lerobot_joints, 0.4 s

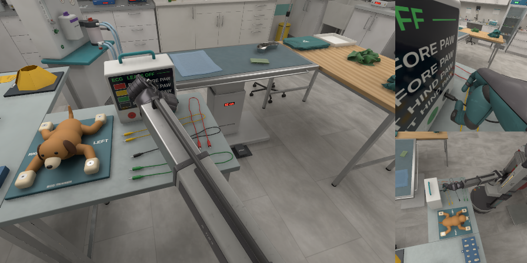R joints -31 102 208 -39 -83 108, 765 293 925, 43 22 -87, 37 -93 -5, 8, tips 17 29 105, 18 67 105, 6 35 86, -9 31 78, -18 33 69. Torso joints 451. Base. Camera 38 170 1437, 74 -2 -67, -3 -100 0
{"j1.pos": -31.0, "j2.pos": 102.4, "j3.pos": 207.7, "j4.pos": -38.6, "j5.pos": -82.9, "j6.pos": 108.2, "grip.pos": 8, "thumb_x.pos": 17.2, "thumb_y.pos": 28.6, "thumb_z.pos": 104.5, "index_x.pos": 17.6, "index_y.pos": 67.0, "index_z.pos": 105.4, "middle_x.pos": 6.4, "middle_y.pos": 35.4, "middle_z.pos": 85.9, "ring_x.pos": -8.7, "ring_y.pos": 31.2, "ring_z.pos": 77.7, "little_x.pos": -18.3, "little_y.pos": 32.6, "little_z.pos": 69.0, "t1.pos": 451.3, "forward.pos": 0.0, "left.pos": 0.0, "turn_left.pos": 0.0}

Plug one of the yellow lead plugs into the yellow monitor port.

{"j1.pos": -31.0, "j2.pos": 104.2, "j3.pos": 161.7, "j4.pos": -31.4, "j5.pos": -74.1, "j6.pos": 93.1, "grip.pos": 8, "thumb_x.pos": 17.2, "thumb_y.pos": 28.6, "thumb_z.pos": 104.5, "index_x.pos": 17.5, "index_y.pos": 66.7, "index_z.pos": 105.3, "middle_x.pos": 6.1, "middle_y.pos": 36.2, "middle_z.pos": 87.0, "ring_x.pos": -8.8, "ring_y.pos": 31.2, "ring_z.pos": 77.1, "little_x.pos": -18.3, "little_y.pos": 32.5, "little_z.pos": 69.7, "t1.pos": 451.2, "forward.pos": 0.2, "left.pos": 0.0, "turn_left.pos": 0.0}
